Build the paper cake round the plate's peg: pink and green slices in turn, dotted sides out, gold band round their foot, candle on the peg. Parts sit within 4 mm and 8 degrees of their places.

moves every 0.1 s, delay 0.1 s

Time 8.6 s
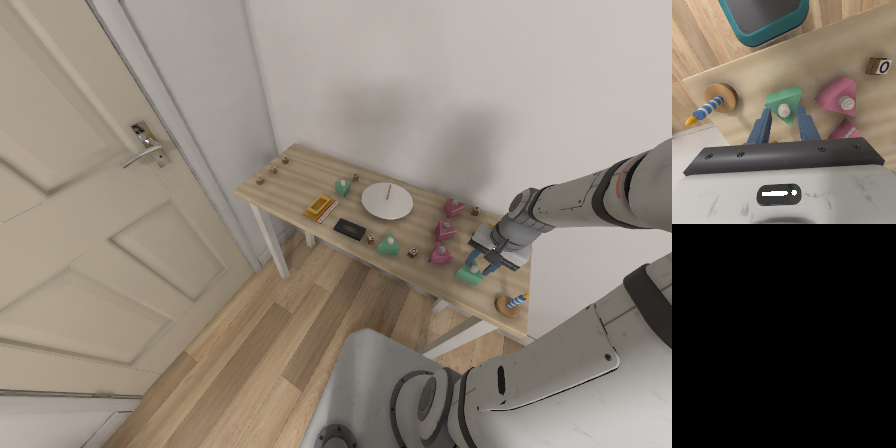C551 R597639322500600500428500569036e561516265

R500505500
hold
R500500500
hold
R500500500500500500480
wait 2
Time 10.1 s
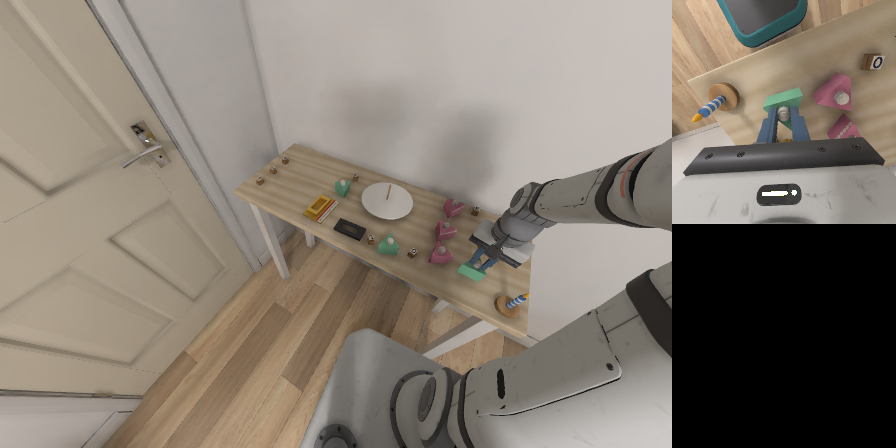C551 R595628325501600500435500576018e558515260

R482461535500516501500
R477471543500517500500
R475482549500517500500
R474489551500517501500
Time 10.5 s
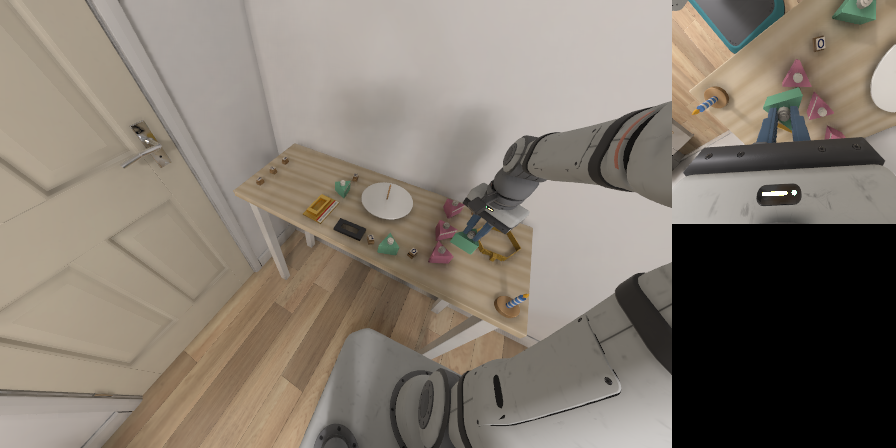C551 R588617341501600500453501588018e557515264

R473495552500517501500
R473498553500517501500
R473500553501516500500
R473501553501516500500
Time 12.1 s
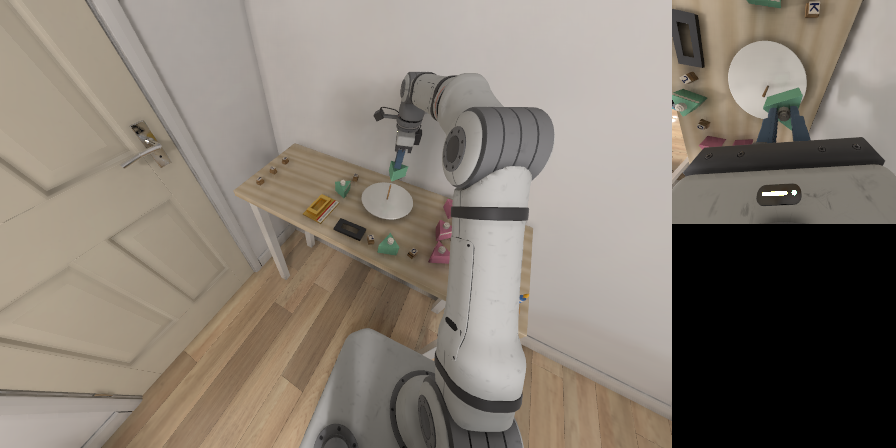C551 R555616407500600500523500597018e551542315

R502508501
R503516503
R503524503
R502526502
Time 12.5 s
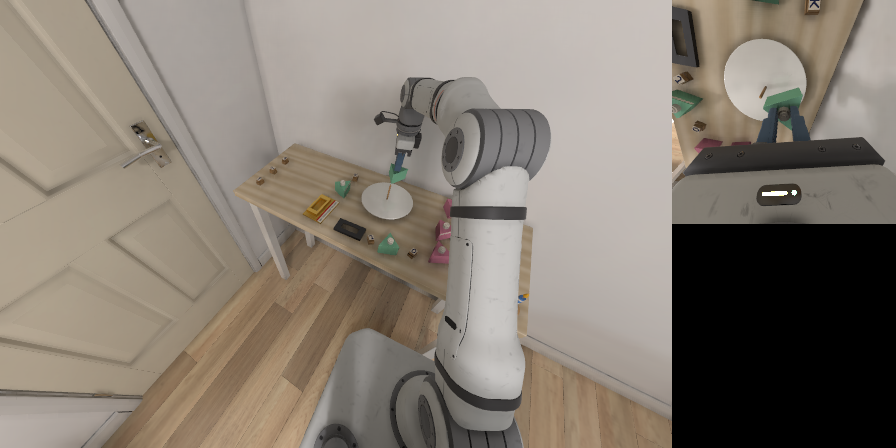C551 R556623408500600500523500597018e552543317

R500526498
R498524496
R497520496
R498516496
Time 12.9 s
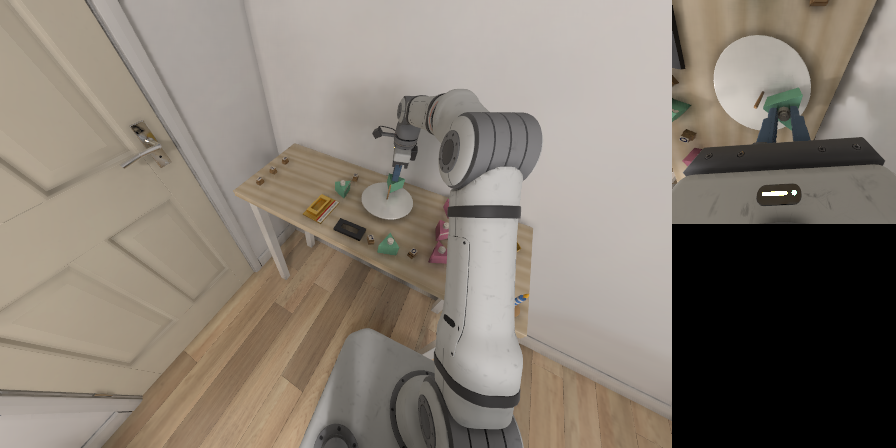C551 R555632407500600500523500597018e551545318

R499512497
R499508498
R499504499
hold
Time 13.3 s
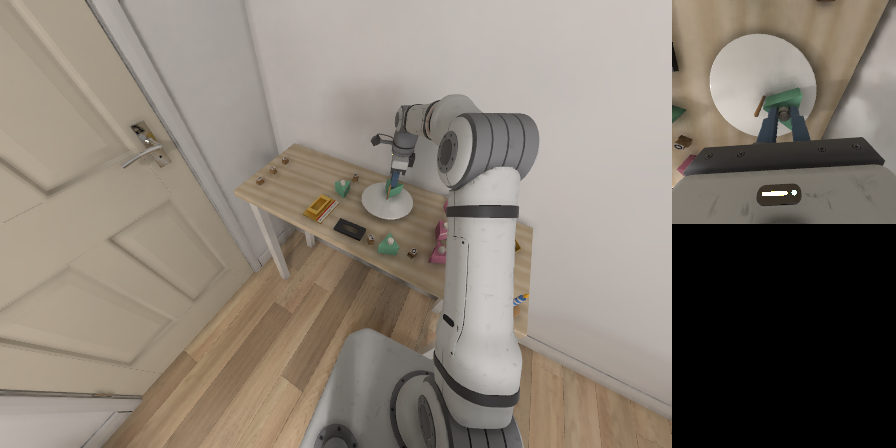C551 R555635406500600500523500597018e551545318

hold
R500501500500501500507
hold
R500501500500500500500
R500500500
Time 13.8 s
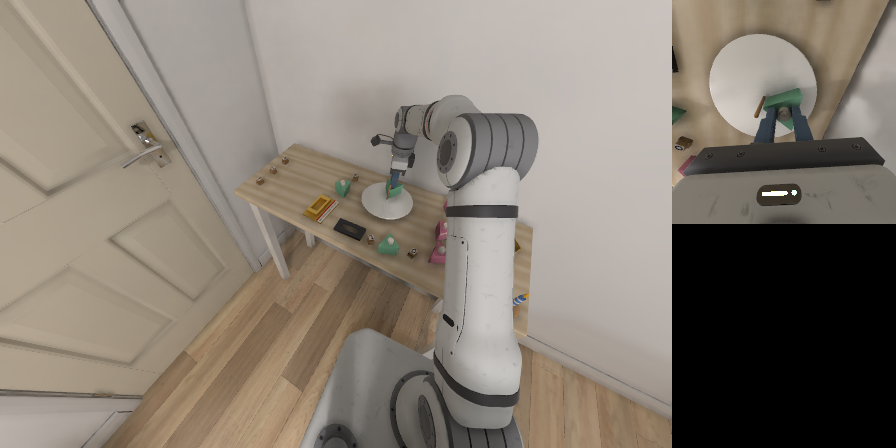C551 R555636406500600500524500597025e551545318

hold
hold
hold
R501486498
R503473493
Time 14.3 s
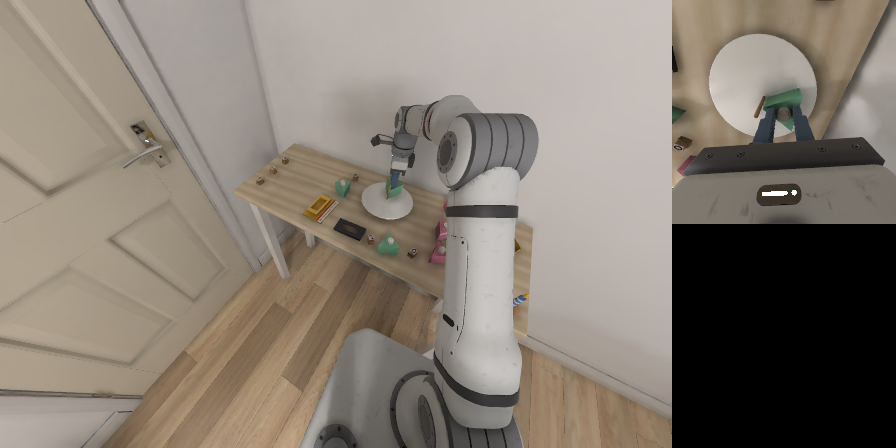C551 R555634405500600500523500597025e551544318

R508470477500499500500
R514478461
R519487450500499500500
R520494446500499500500
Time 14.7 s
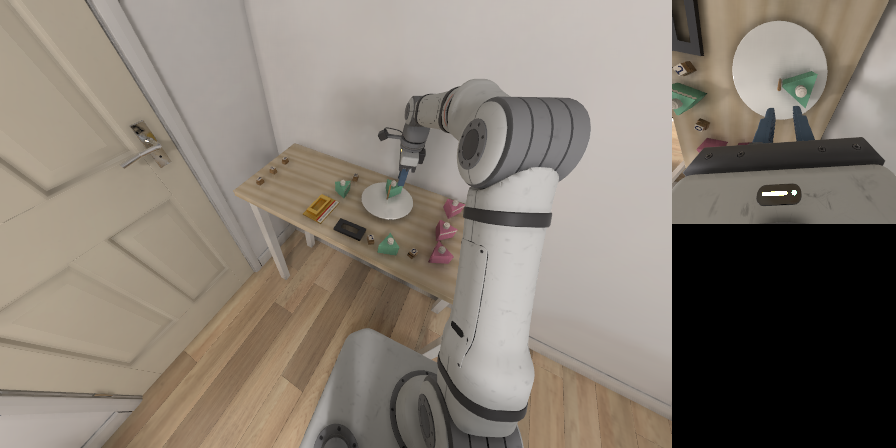C551 R560625392500600500522500597025e553533305

R520498446499498500500
R520499446
R521500446499499500500
R521500446500499500500
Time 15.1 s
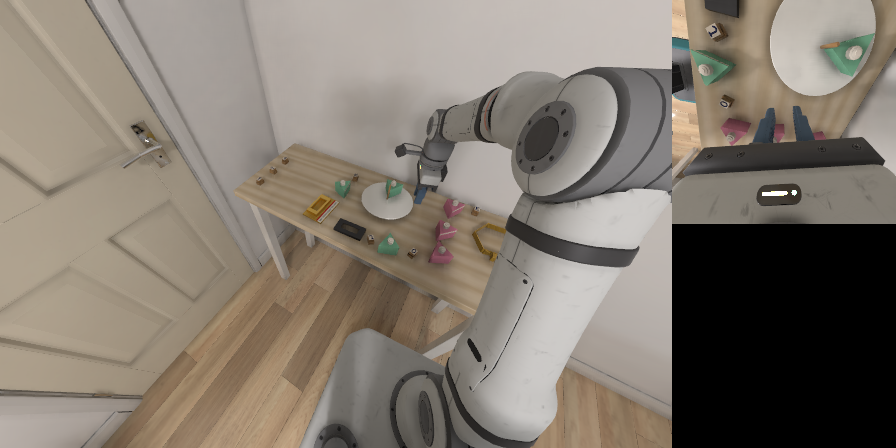C551 R568624369500600500520500598025e555523288

R520501446500498500500
R520503447
R519506450499499500500
R517508455499499500500
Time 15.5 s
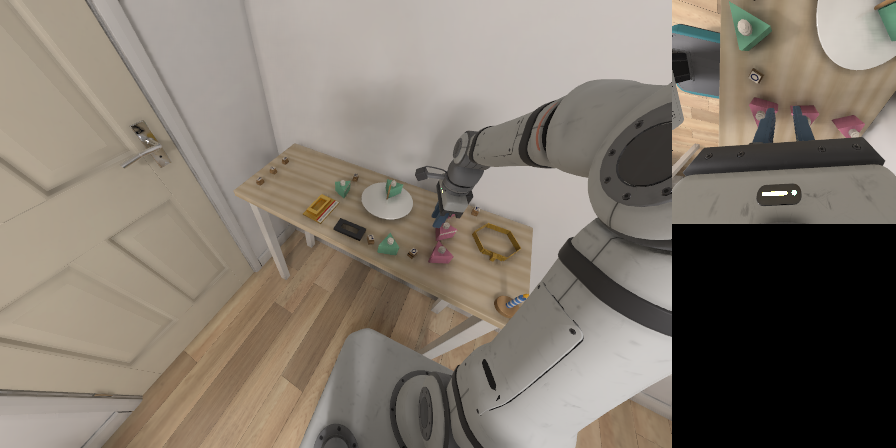C551 R576626347499600500518500598025e556517271

R512511467
R508513479500499499500
R504510491
hold
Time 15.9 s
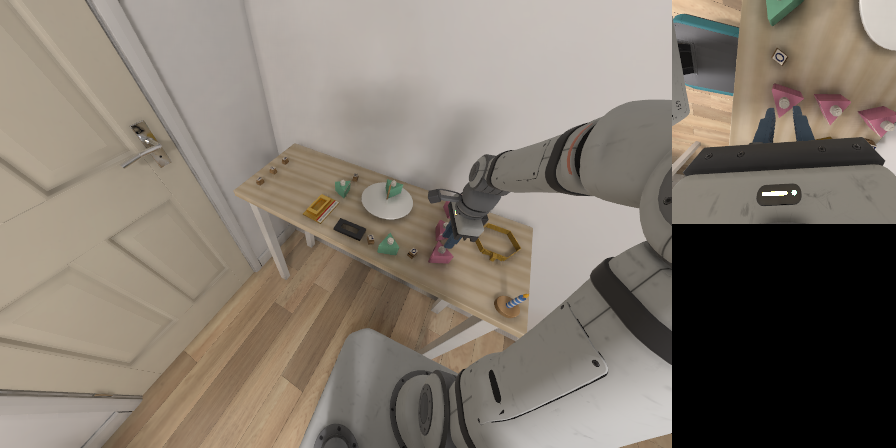C551 R579630337500600501517499599025e556516266

hold
R500499500
R500501500499500500509
R500508501
R500516503
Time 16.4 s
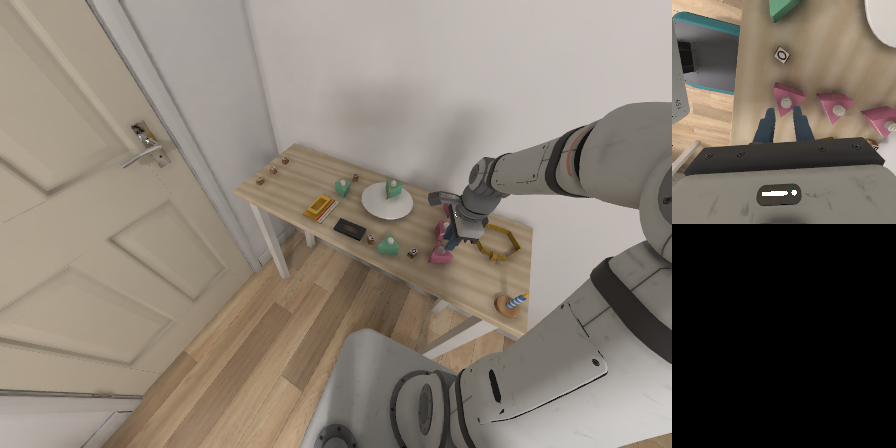C551 R579632337500600500517500599034e556516267

R501520503
R501519502
R500515500
R500511499
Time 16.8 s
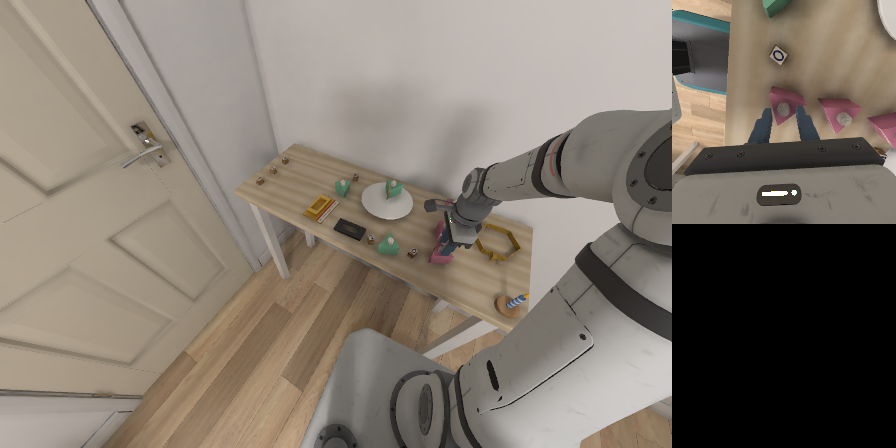C551 R580639338500600499517501599034e558518273

hold
R500502500
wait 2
R500500500500500500482
hold
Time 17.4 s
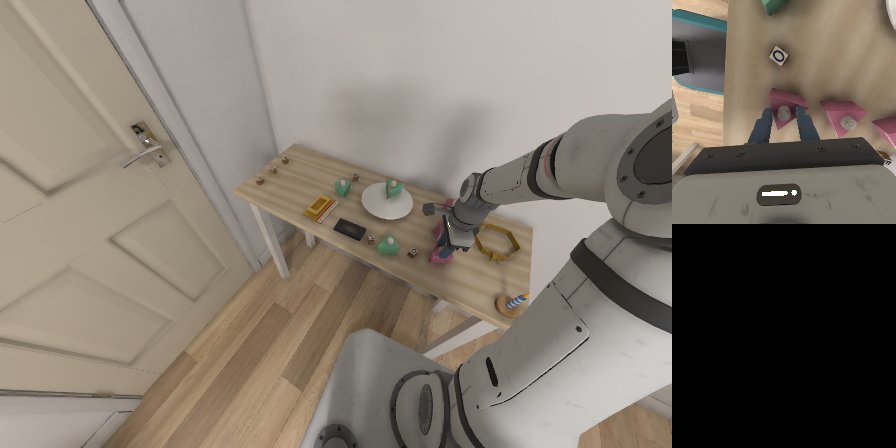C551 R580641338500600500517500599034e559518274

hold
hold
hold
hold
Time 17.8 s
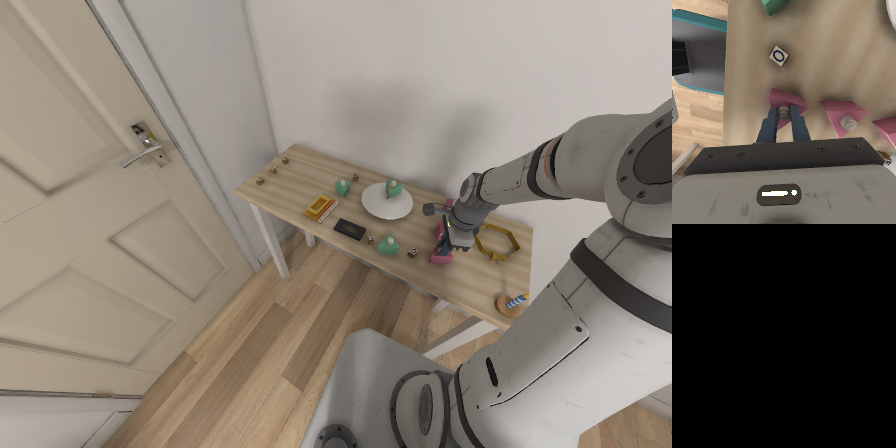C551 R580641338500600500517500599018e559518274

R500492500500499500500
R500480501500496500500
R497468505500490500500
R494459511500482500500
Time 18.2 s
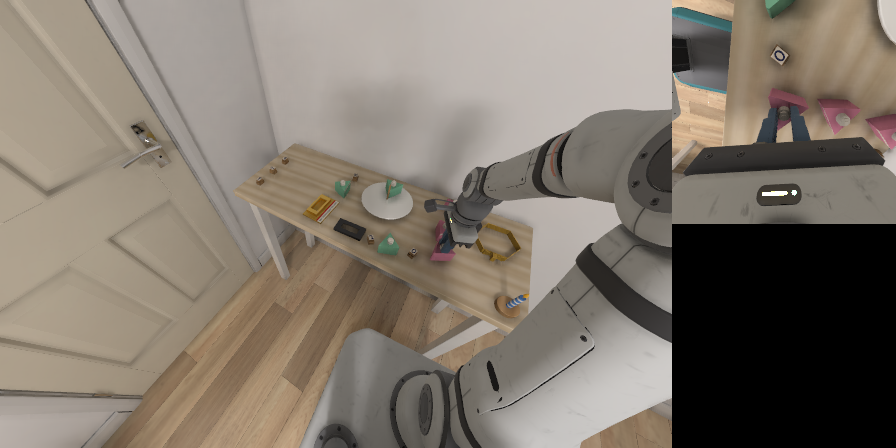C551 R579634339500600500511500599018e557517270

R489458521500476500500
R484463532500474500500
R479473540500474500500
R477482545500473500500
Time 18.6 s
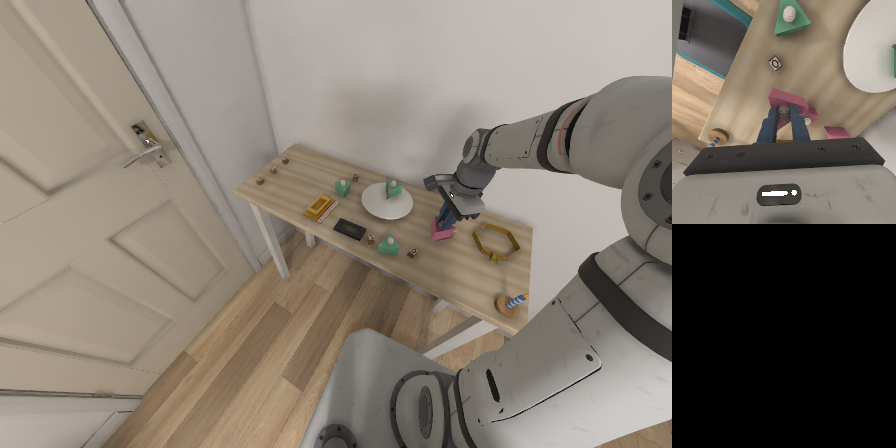C551 R573618351500600500475500597018e555517271

R476488546500473500500
R475494548500474500500
R475497548501474501500
R475499548501473501500
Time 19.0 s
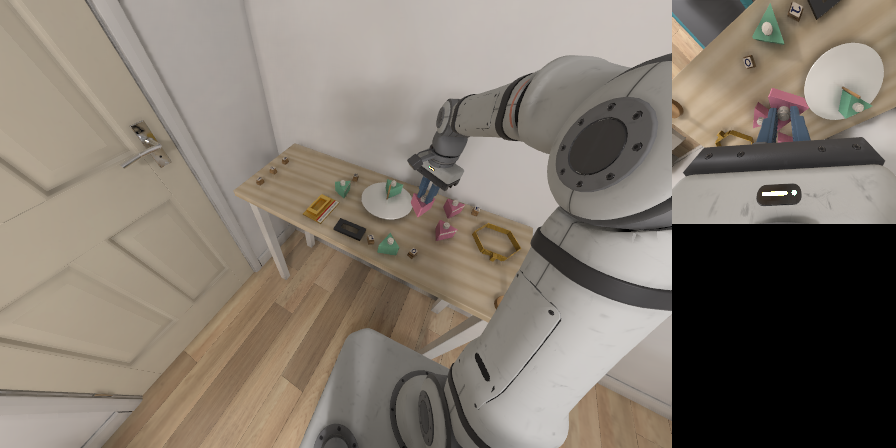C551 R563615370500600499441500580018e554522285

R476500548501473500500
R475501548500474500500
R475500548500474500500
R475500548501474500500
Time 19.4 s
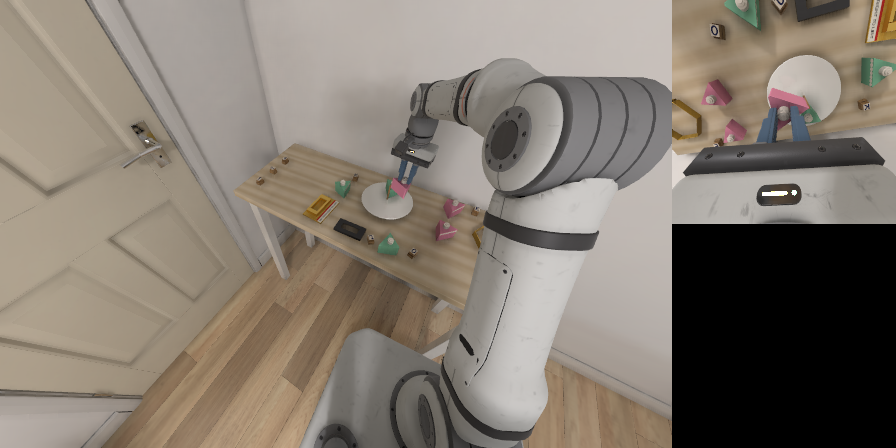C551 R553615391500600499415500552018e551531302

R477503545501475500500
R479509539501477500500
R485515529500480500500
R491518516500485500500
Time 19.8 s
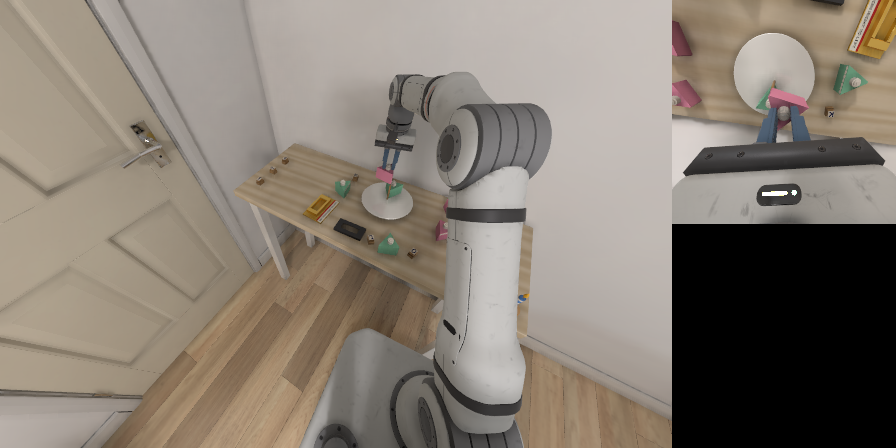C551 R545618407500600499402500521018e547542316

R497515507501491500500
R500508501501496500500
R500502500
hold
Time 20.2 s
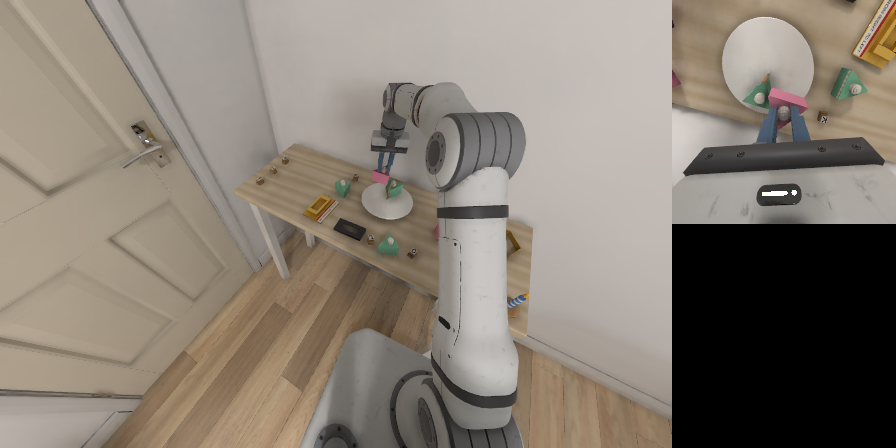C551 R544623409500600500401500513018e547544318

hold
R501507498
R502515496
R502521494
R502521494
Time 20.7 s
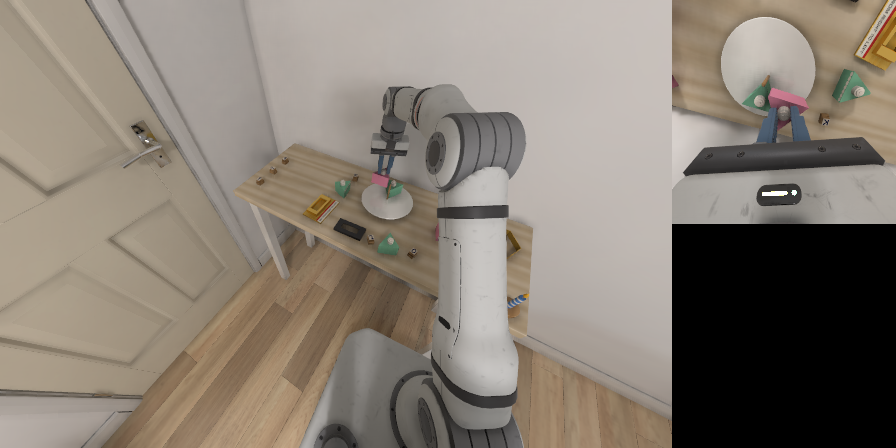C551 R545627408500600500401500513018e547544318

R501519495
R501516497
R501512498
R501508498
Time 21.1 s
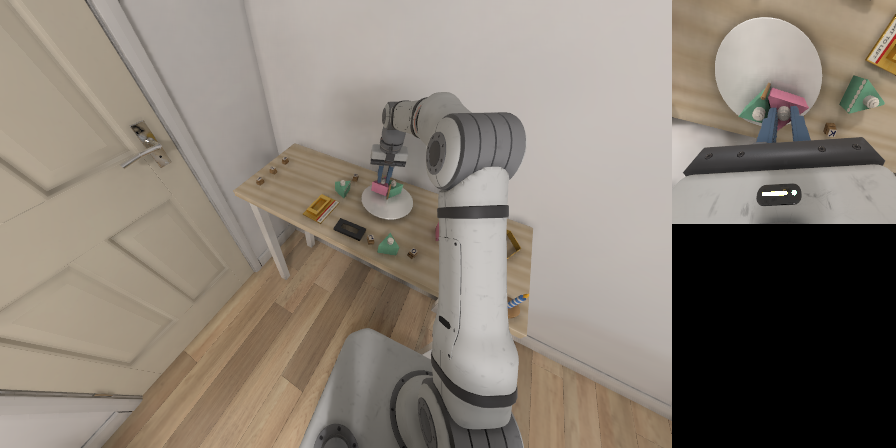C551 R545635406500600500401500513018e547545318

R501504498
R500501499
hold
hold
R500501500500500500507
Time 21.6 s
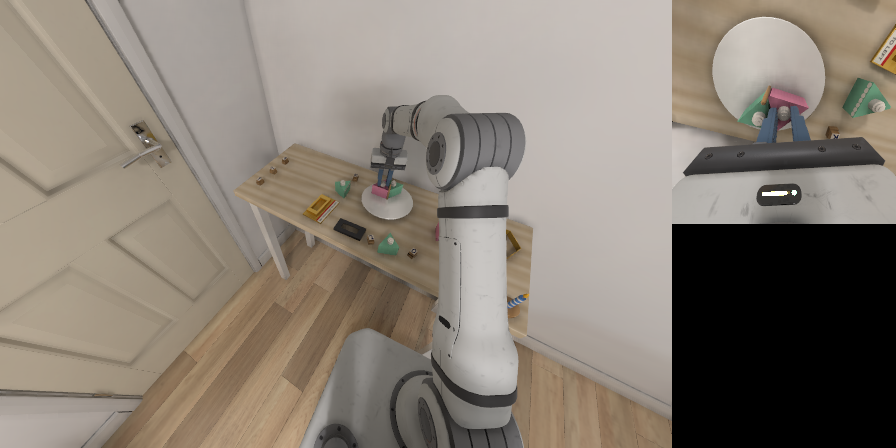C551 R546636406500600500401500513018e547545318

hold
hold
hold
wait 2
R500487498
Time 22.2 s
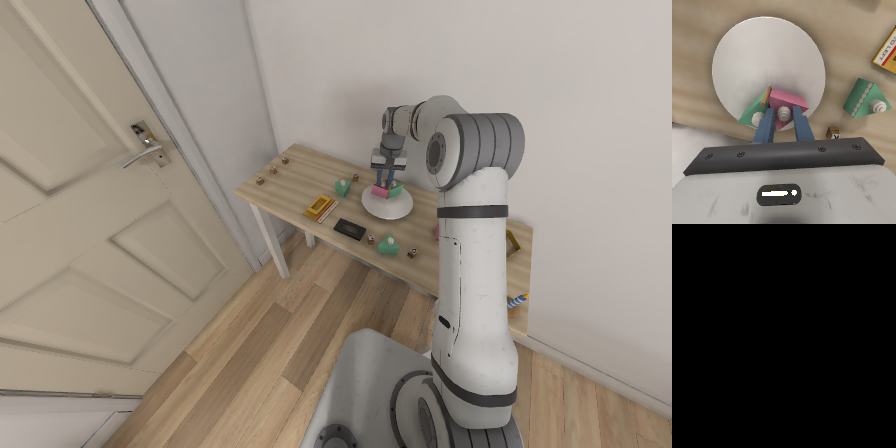C551 R546636406500600500401500513025e547545318

R499475493500498500500
R499474476500495500500
R498484458500493500500
R499493447500492500500
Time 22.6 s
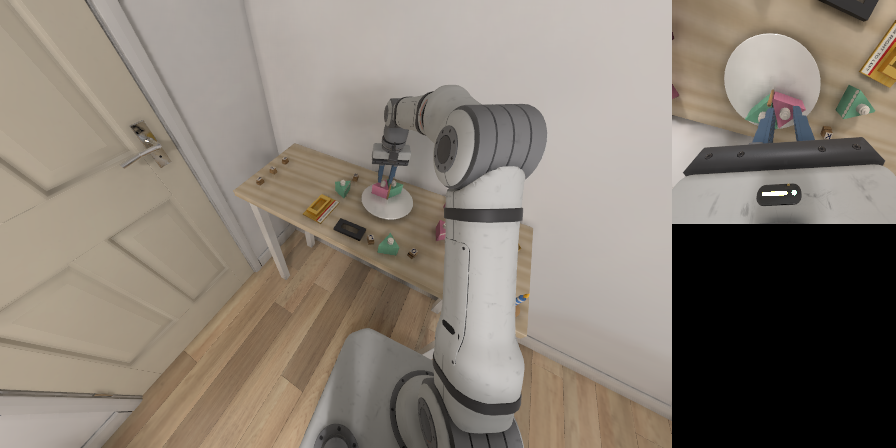C551 R545628397500600500400500507025e547536309

R498497445500492500500
R498500445500492500500
R498500444499492500500
R499500443499491500500
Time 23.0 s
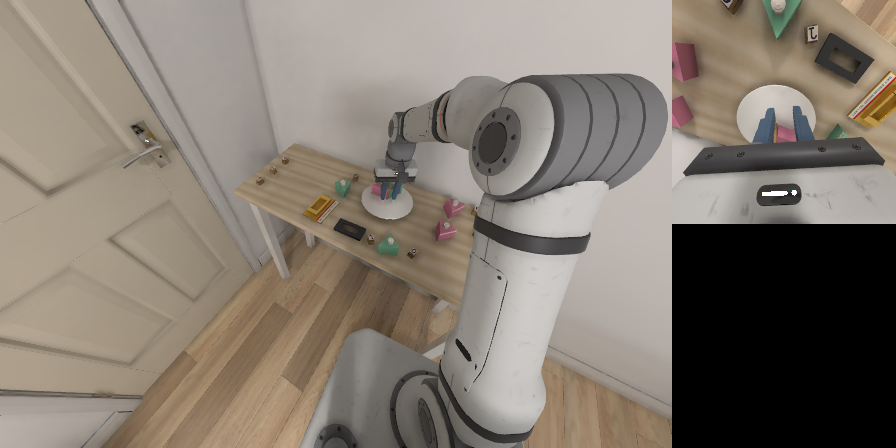C551 R544627371500600500400500494025e547525292

R499501445499491500500
R498502449500492500500
R498504454500493500500
R499506464499495500500
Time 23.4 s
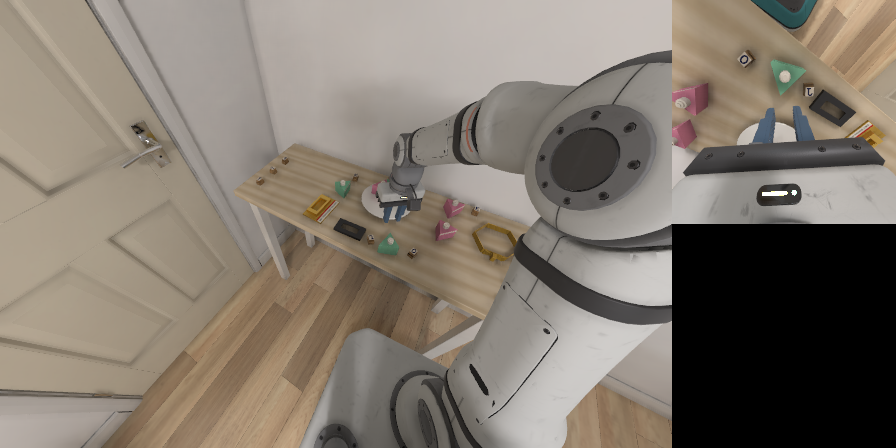C551 R543628352500600501401500484025e548518275

R500507475499496500500
R500505488
hold
hold
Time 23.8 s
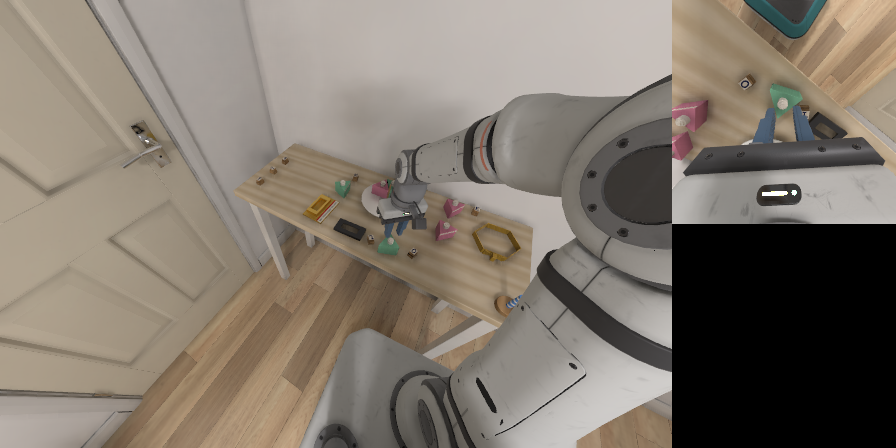C551 R543630346500600500402500480025e548517271

hold
R500508501500500500509
R500517501
R501521501
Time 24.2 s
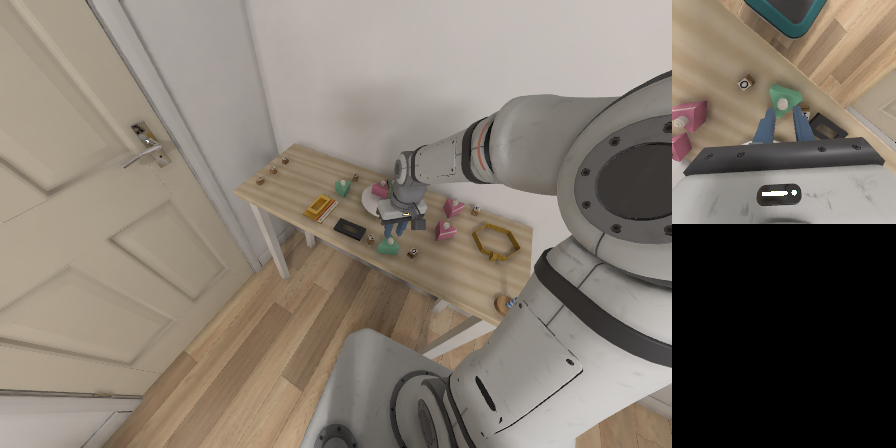C551 R543634346500600500402500480028e548517273

R501518501
R501514500
R500511500
hold
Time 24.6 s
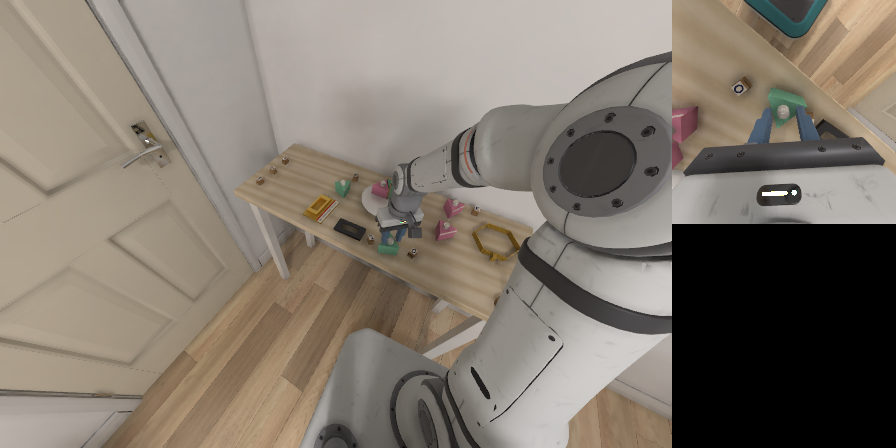C551 R543640346500600500402500480034e547519277

hold
R500500500
hold
R500500500500500500482
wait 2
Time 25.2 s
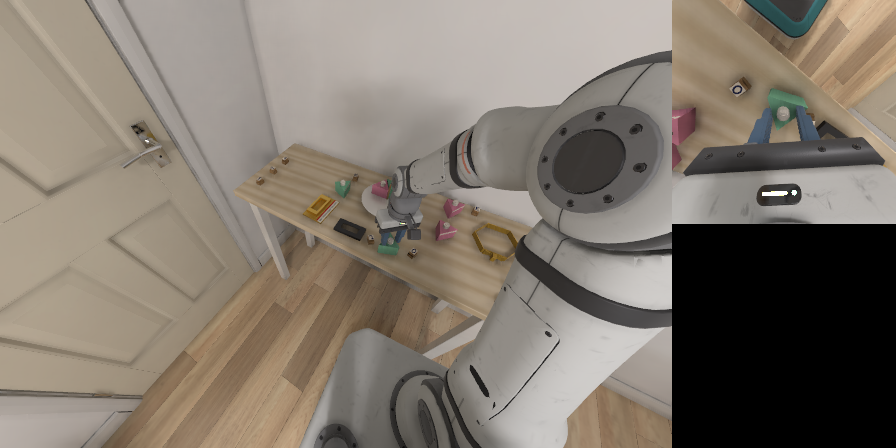C551 R543640346500600500402500480034e547519278

hold
hold
hold
R500498500
R500488501500498500500
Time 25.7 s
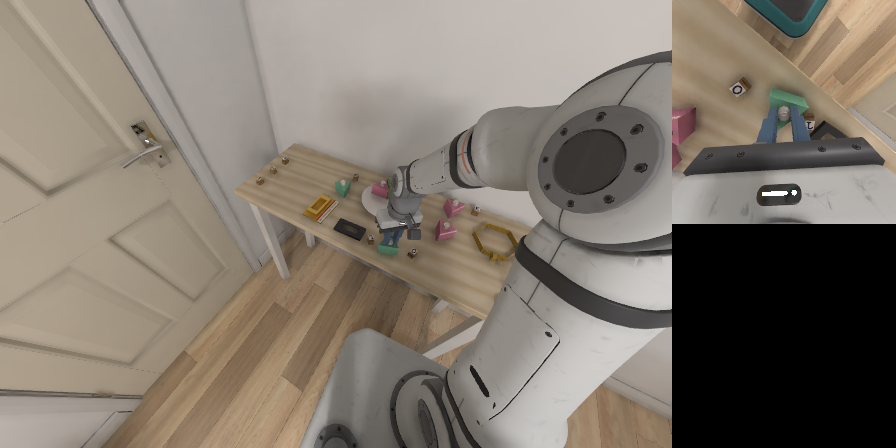C551 R543640346500600500402500480018e547519278

R500476504500496500500
R498468515500490500500
R497467528500485499500
R495474540500483499500
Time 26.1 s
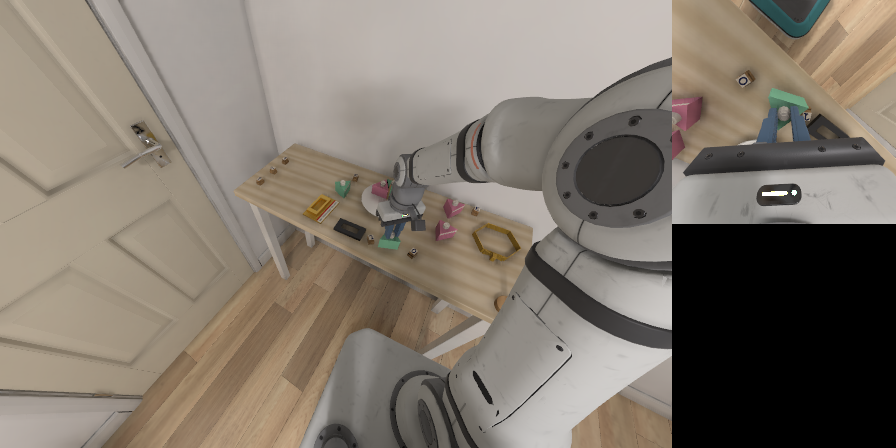C551 R543630350500600500404500470018e547518275

R494482546500482500500
R494489550500482500500
R494493551500482500500
R494497551500482500500
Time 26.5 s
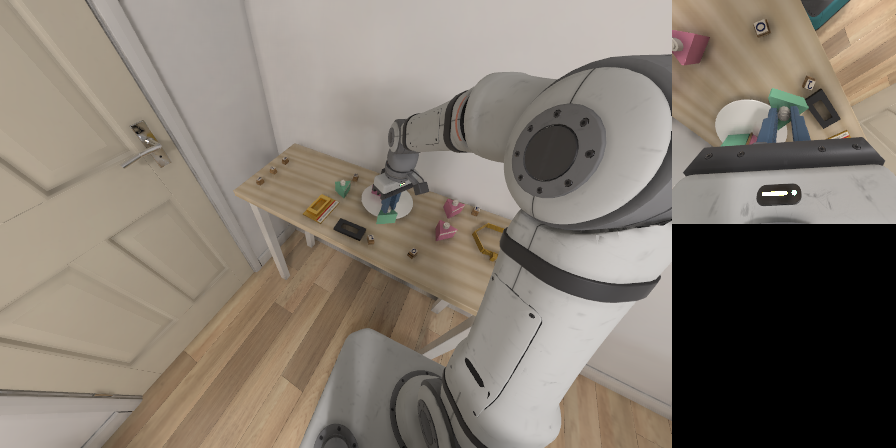C551 R541623372500600500417500444018e546523289

R494499550501482500500
R495500547501483500500
R495499542501485500500
R496500534501488500500
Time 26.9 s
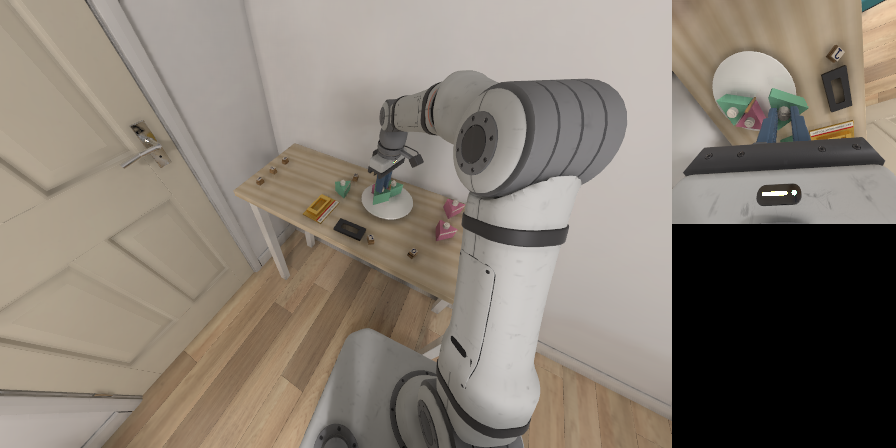C551 R539623390500600500431500428018e545533304

R497500524500491500500
R499499512
R499499504
R500499500501500500500
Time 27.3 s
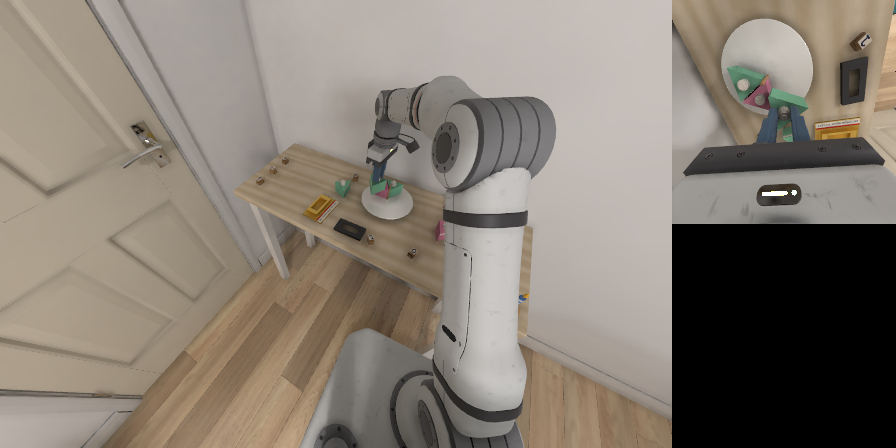C551 R538623398500600499439500421018e544537310

R500500500
hold
R500501500
R502507499
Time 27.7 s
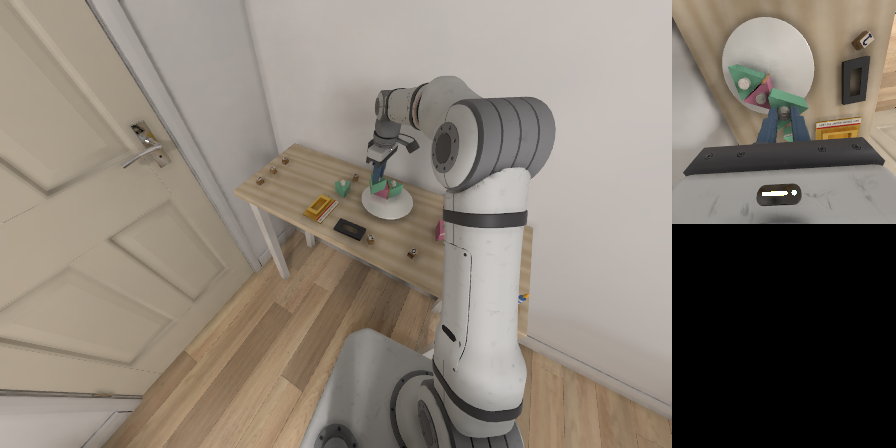C551 R538623398500600500439500421018e544537310

R504514499
R506519500
R506521500
R505519499
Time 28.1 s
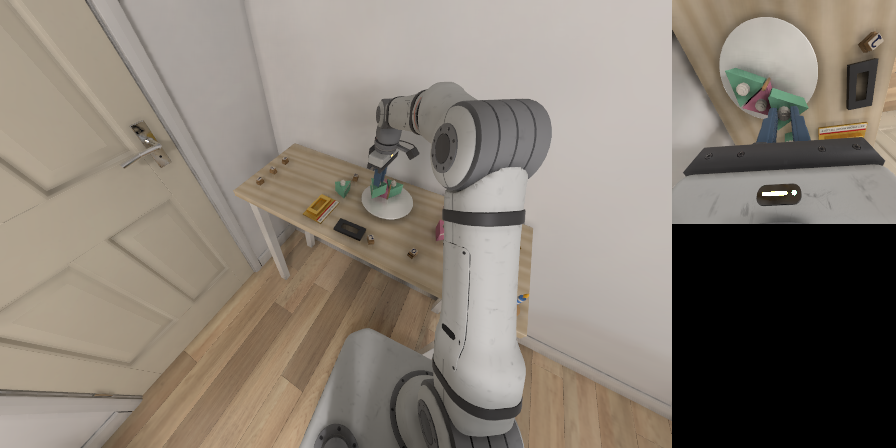C551 R540630398500600500439500421018e545538311

R504515499
R503511500
R502509500
hold
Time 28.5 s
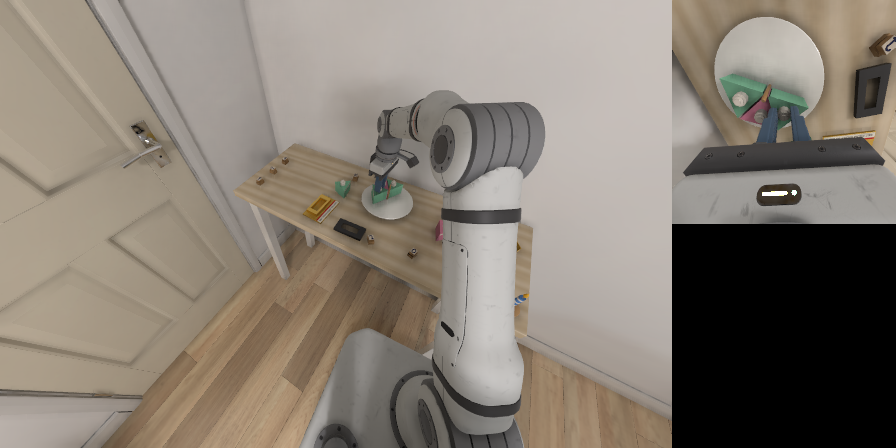C551 R541635398500600500439500421018e545539313

hold
R500501500500500500507
hold
hold
hold
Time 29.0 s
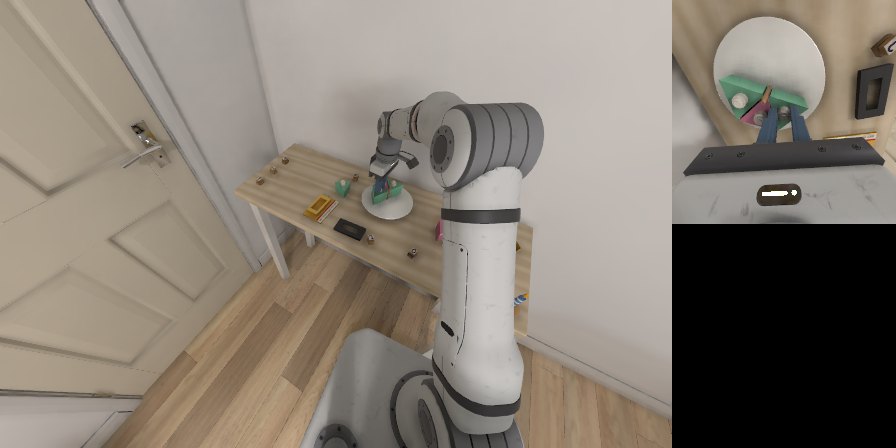C551 R541636398500600500439500421023e545540313

hold
hold
R502486499
R506475495
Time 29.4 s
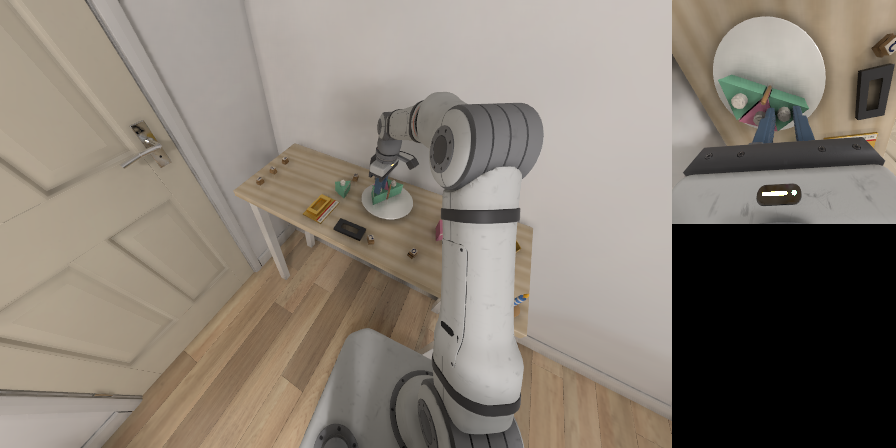C551 R542633398500600500439500421025e546539312

R520475484500501500500
R534486474
R544494467500501500500
R545497466
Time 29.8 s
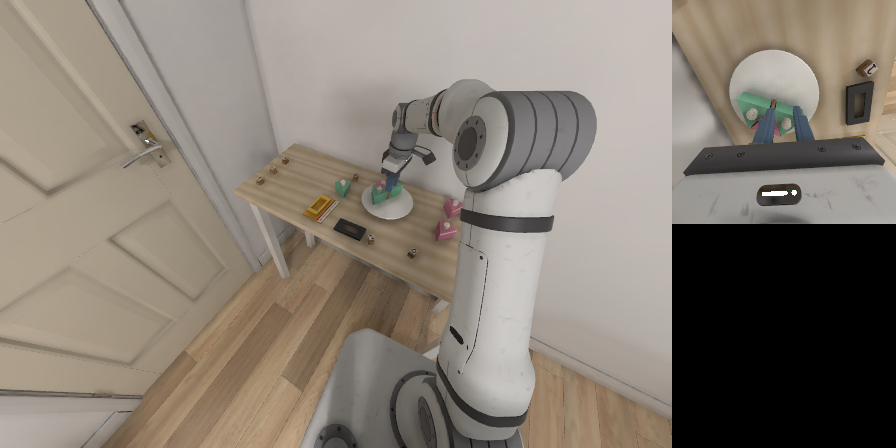C551 R553627389500600500438500421025e551532303

R545499465500501500500
R545500466
R546501466500501499500
R545501466
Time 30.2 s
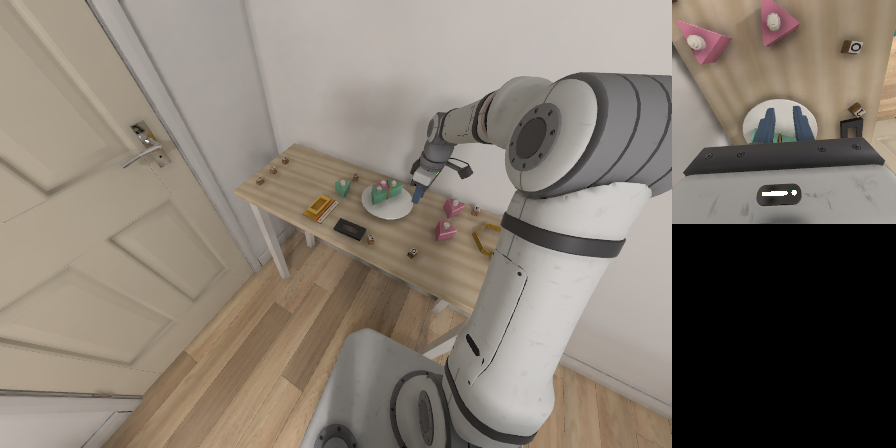C551 R572627374500600501437500422025e557526293

R542502468
R538503471499501500500
R529506478
R520507485
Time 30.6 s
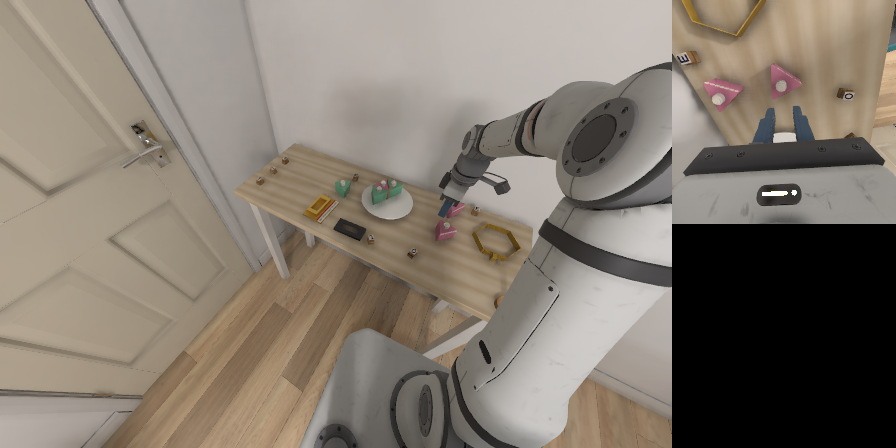C551 R588629361499600500436500423025e562523286

R510505492
hold
hold
hold
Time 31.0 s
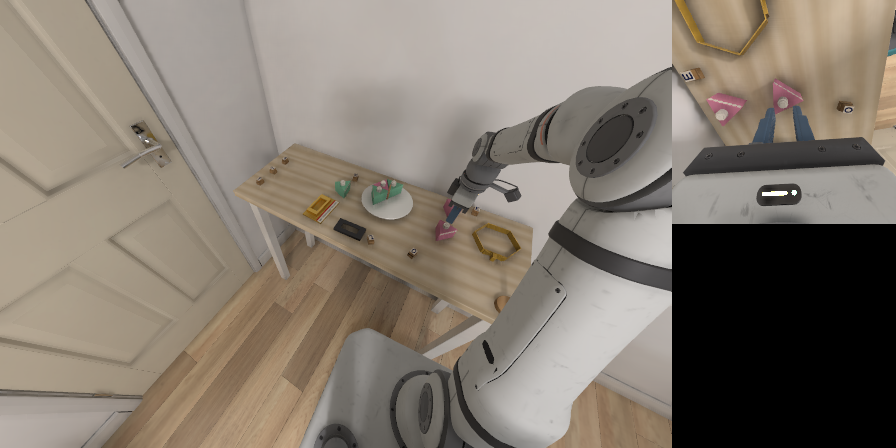C551 R590630360500600500436500423025e563523285

R501509500500500500509
R502517500
R502521500500501500500
R501519500
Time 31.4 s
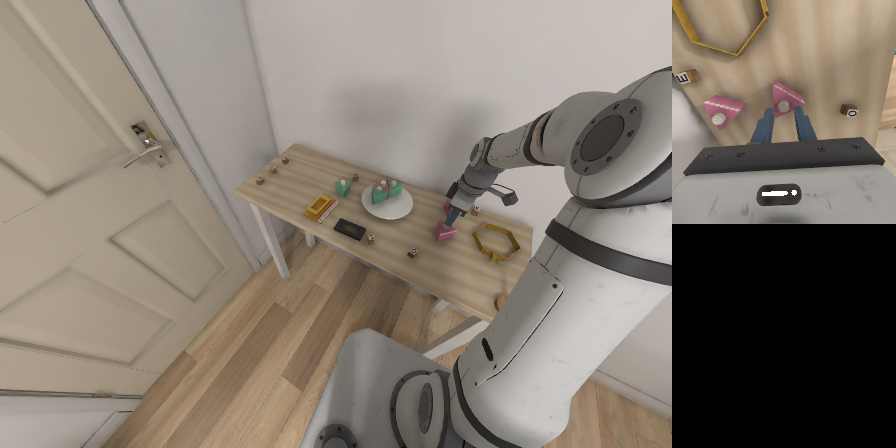C551 R590636360500600500436500423034e564524288

R500515500
R500510500
R500505500
R500502500
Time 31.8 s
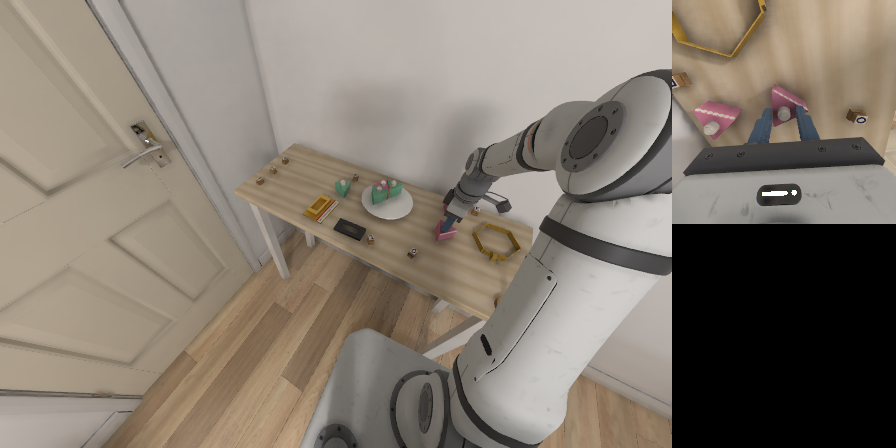C551 R590640360500600500436500423034e565525290

hold
hold
R500499500500500500482
hold
hold
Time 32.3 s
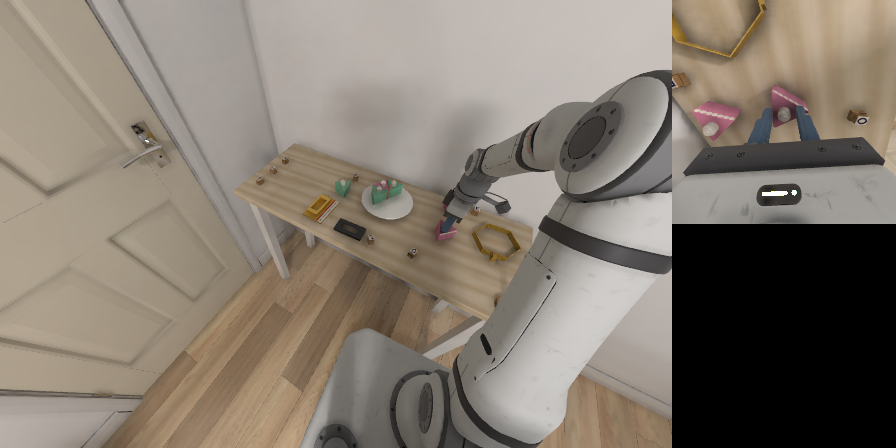C551 R590640360500600500436500423033e565525291

hold
hold
hold
R499498500
R498487500500502500500
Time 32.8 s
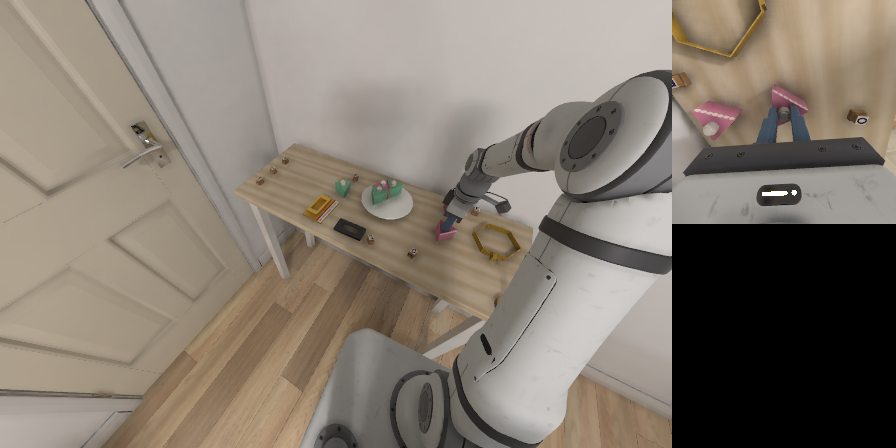C551 R590640360500600500436500423018e565525290

R495474502500505500500
R485466508501511500500
R474467515500516500500
R464475521500519500500
